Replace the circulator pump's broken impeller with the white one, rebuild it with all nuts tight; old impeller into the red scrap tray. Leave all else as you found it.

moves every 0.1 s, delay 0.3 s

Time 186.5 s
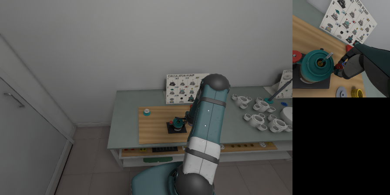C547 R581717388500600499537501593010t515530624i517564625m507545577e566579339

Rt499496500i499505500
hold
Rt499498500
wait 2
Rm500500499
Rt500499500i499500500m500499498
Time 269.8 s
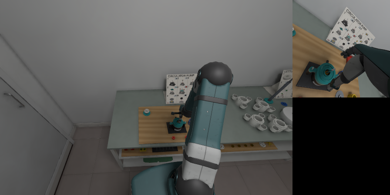C547 R567697388500600500527500596096t516489623i524604625m507606626e555561330

R500534500
R500535500
R500533499
R500525500
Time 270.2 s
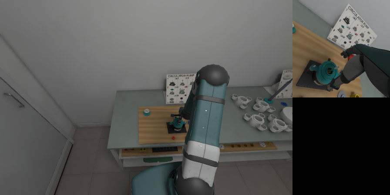C547 R567705387500600500527500596096t516489623i524604625m507606626e556567335

R500517500
R500508500
hold
hold
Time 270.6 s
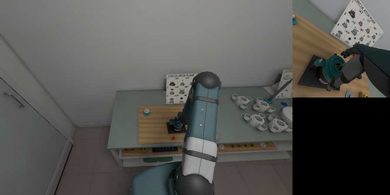C547 R567718387500600500527500596096t516489623i524604625m507606626e558579342

R500500499t500509502i500495501m500496500
Ri500495501
Rt500509501i500496500m500496500
R500500500i500504499m500496500
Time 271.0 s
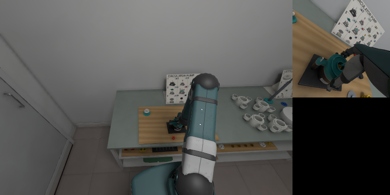C547 R567720387500600500527500596096t516489623i524604625m507606626e558581343

Rt499498500i501507498m500496500
Rm500495500
Rm500495500
Rt500499500m500495500
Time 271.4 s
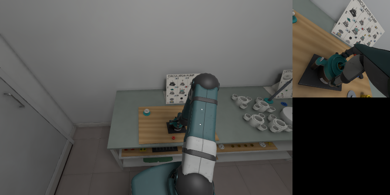C547 R567720387500600500527500596087t516498624i523599626m507600625e558581343

Rt500499500m500495500
Rm500495500
Rt500499500m500495500
Rt500502500i499500500m500499500
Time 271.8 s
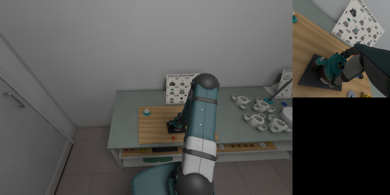C547 R567720387500600500527500596089t515495625i524603625m506594625e558581343

Rt501510502i499496501m500496500
Rt501518502i499492502m500492499
Rt501519502i500492502m500490499
Ri500494501m500489499
Rt500515501i500496501m500487499
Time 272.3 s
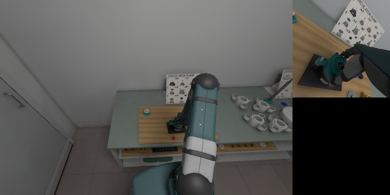C547 R567720387500600500527500596083t515498625i523600626m506592626e558581343

hold
hold
hold
hold
hold
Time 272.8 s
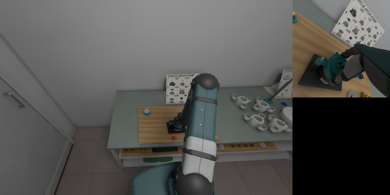C547 R567720387500600500527500596079t515500626i523596627m506592625e558581343

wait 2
R500499500
R500492500
R500485500
R501480500
R501478500
R500473500
R500467500
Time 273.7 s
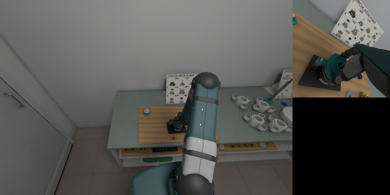C547 R567717387500600500527500596079t515500626i523596627m506592625e558578341

R500463500
R499463500
R493471498500498500500t499515501
R486480495500497500500
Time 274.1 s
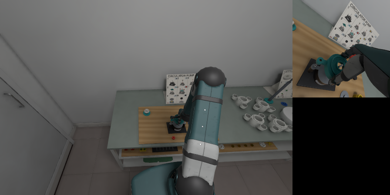C547 R567706387500600500527500596079t515500626i523596627m506592625e556569335

R475490491499495500500
R466496488499493500500
R458500485500490500500
R453500483500489500500
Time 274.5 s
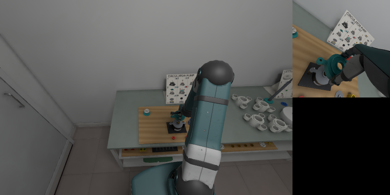C547 R564694386500600500525500597079t515500626i523596627m506592625e553558328

R451501483500489500500
R451503483500488501500
R452509484500488501500
R453515484500488500500
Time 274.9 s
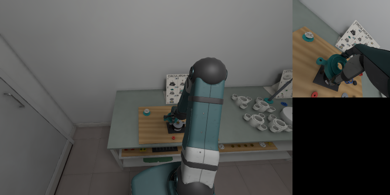C547 R548693380501600500511500599079t515500626i523596627m506592625e545555326

R457524486500489500500
R462532487499490501500
R471540490499492501500
R479544493500495501500
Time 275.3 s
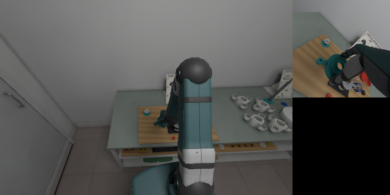C547 R529696373501600500494500600079t515500626i523596627m506592625e535557328

R487545495500497501500
R493541497
R497532499501499500500
R499521500
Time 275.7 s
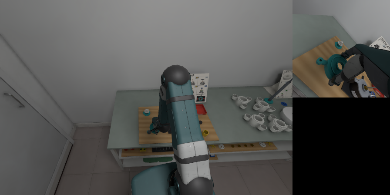C547 R517712369501600500483500598079t515500626i523596627m506592625e526571339

R500510500
hold
hold
hold
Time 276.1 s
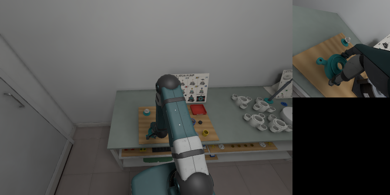C547 R515726368500600500481500598079t515500626i523596627m506592625e523586346

R500507500
R500516500
R500521500
R500522500
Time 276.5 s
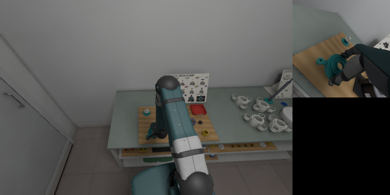C547 R515727368500600500481500598079t515500626i523596627m506592625e523586347

R500517500
R500511500
R500505499
hold
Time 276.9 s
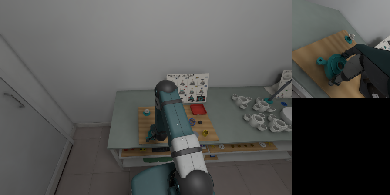C547 R515736368500600500481500598079t515500626i523596627m506592625e522595349

R500500500
hold
Rt500511501i500497501m500491500
Rt500504500i500499500m500497500
Rt500499500i500501500m500501500
Rt500498500i500502500m500504500
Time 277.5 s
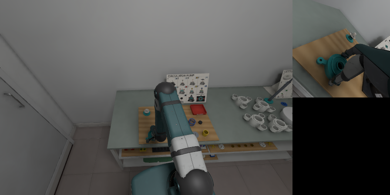C547 R515738368500600500481500598079t515500626i523596627m506592626e522598350

Rt500497500m500506500
Rt500493498i500506498m500513499
Rt500493498i500507498
Ri500507498m500507499
Rm500502500
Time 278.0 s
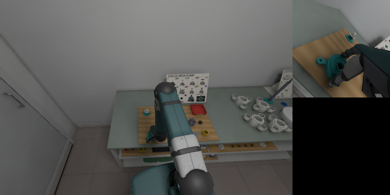C547 R515738368500600500481500598085t515497625i523597627m506595626e522598350

Rt501498500
hold
hold
R500498500
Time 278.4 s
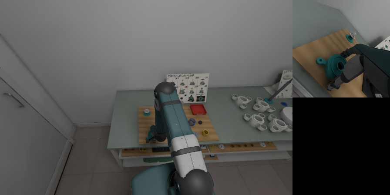C547 R515738368500600500481500598096t515490623i523605625m506606625e522598350

R500490500
R500480500
R500469500
R501459500
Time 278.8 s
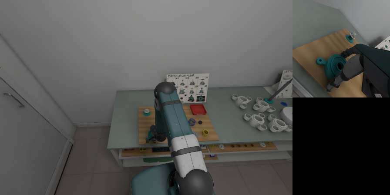C547 R515737368500600500481500598096t516489623i523605625m506606625e522598350

R504452501499502500500
R509450503499503500500
R518453507500505500500
R526457510500507500500
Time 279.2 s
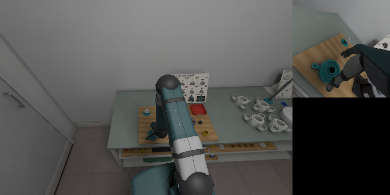C547 R515723368500600500481500598096t516489623i523605625m506606625e523585346

R535465513500510500500
R542474515500512500500
R548484517499512500500
R551491518499512499500
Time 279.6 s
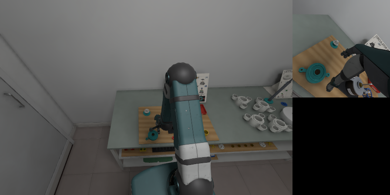C547 R523703372500600500490500599096t516489623i523605625m506606625e530565335

R552496518500512499500
R552498518500512500500
R550500517500512500500
R546500516501510500500
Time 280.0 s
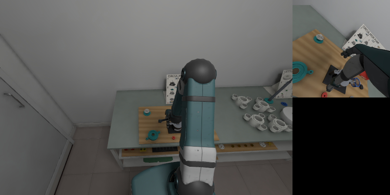C547 R543697379500600500508500600096t516489623i523605625m506606625e541559330

R536500512501507499500
R525500508500504499500
R514500503500502499500
R506500500500501500500
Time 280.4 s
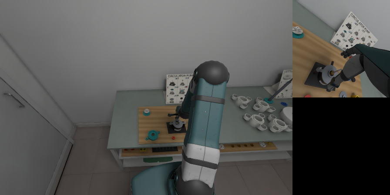C547 R562697386500600500524500597096t516489623i523605625m506606625e551560330

hold
hold
R500503500t499506501i500495501m500494500
R500506500t499513501i500488501m500488500
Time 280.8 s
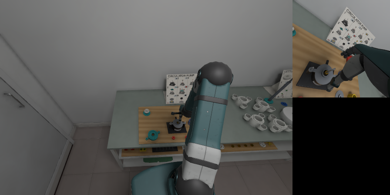C547 R567697387500600500527500596096t516489623i523605625m506606625e555561330

R500509500t500513501i500488500m500488500
R500510501t500510500i501490499m500488500
R500513500i501490500m500488500
R500515500t500503498i500488500m500488500
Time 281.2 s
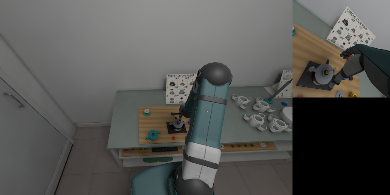C547 R567699387500600500527500596086t515496624i523596626m506598625e555562331

R500515500t500509499i500487500m500488500
R500515500t500512500i500490500m500490500
R500515500t500512500i500495500m500495500
R500515500t500501500i500499500m500499500
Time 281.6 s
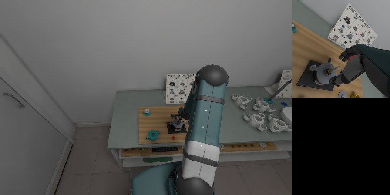C547 R567705387500600500527500596063t515505624i524582625m506583625e556567334

R500515500t500506499i499495499m500496499
R500515500t500501500i500499500m500499500
R500514500t500509499i500496499m500496499
R500514499t500501501i500502501m500501501
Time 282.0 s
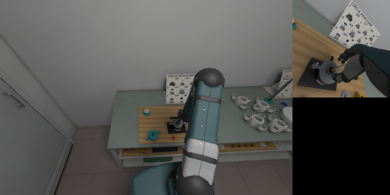C547 R567711387500600500527500596046t515515624i524575625m506576625e557572338

R500513500i500502500
R500511500
R500508500
R500506499
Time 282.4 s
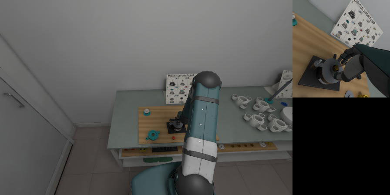C547 R567717387500600500527500596039t515520624i524573625m506574625e558577341

R500505500
R500504500
R500503500
hold
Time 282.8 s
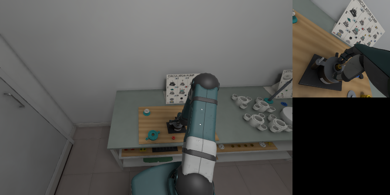C547 R567720387500600500527500596042t515518625i524575625m506575626e558581343

hold
Rt500506500i500496501m500495500
R500500500
Rt500507500i500495500m500495500
Rt500506500i500493500m500494500
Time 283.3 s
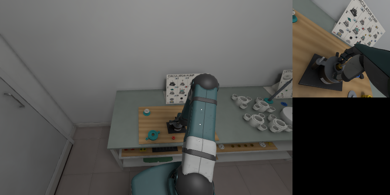C547 R567721388500600500527500596042t515518625i524575625m506575625e558582343

Rt500506500i500493500m500495500
Rt500506500i500494500m500494500
Rt500504499i500498499m500499499
Rt501508497i499497498m500497498
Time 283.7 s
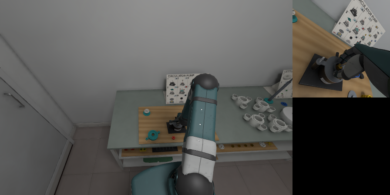C547 R567721387500600500527500596028t515525625i524568626m506568626e558582343

Rt501509497
Rt501509498i499495499m500495499
hold
hold
hold
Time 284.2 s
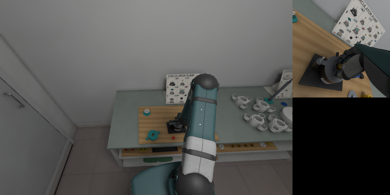C547 R567721387500600500527500596026t515526625i524566625m506567626e558582343

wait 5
R500498500
R500494500
R500490500
R500489500
R500489500
R500489500
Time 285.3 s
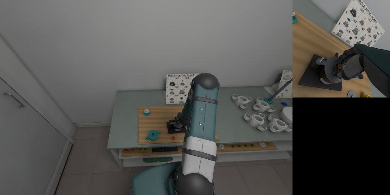C547 R567720387500600500527500596026t515526625i524566626m506567626e558581343

R500488500
R500487500
R500481500
R500473500
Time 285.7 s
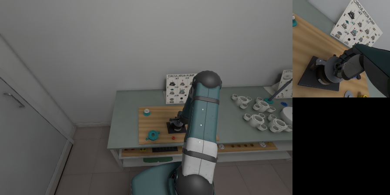C547 R567715387500600500527500596026t515526625i524566626m506567626e558577340

R500466500
R500464499
R497468501500499500500
R490476504500497500500
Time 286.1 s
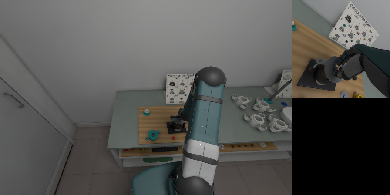C547 R567705387500600500527500596026t515526625i524566626m506567626e556570336

R480486507500495500500
R469494511500493500500
R460499514500491500500
R454501516500489500500
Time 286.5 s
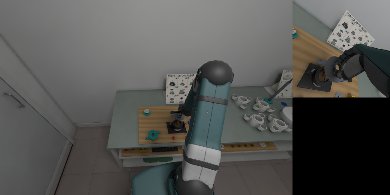C547 R564693389500600500524500597026t515526625i524566626m506567626e553559329

R451505517500489500500
R451510516500489500500
R454518516500490500500
R459527514500492501500
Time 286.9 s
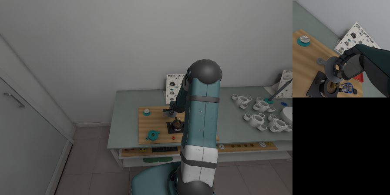C547 R547693394501600500510500600026t515526625i524566626m506567626e546559330

R466536511500493501500
R474543508500495500500
R482546505500497500500
R490545503501498500500
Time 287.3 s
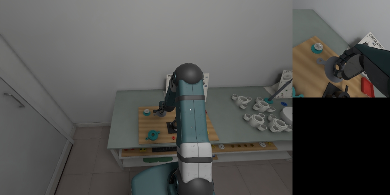C547 R530702401500600500496500600026t515526625i524566626m506567626e536567337

R495538501
R498527500
R500516499
hold
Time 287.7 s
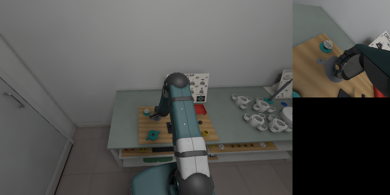C547 R523721403501600499491501600026t515526625i524566626m506567626e532583346

hold
hold
hold
R500508500
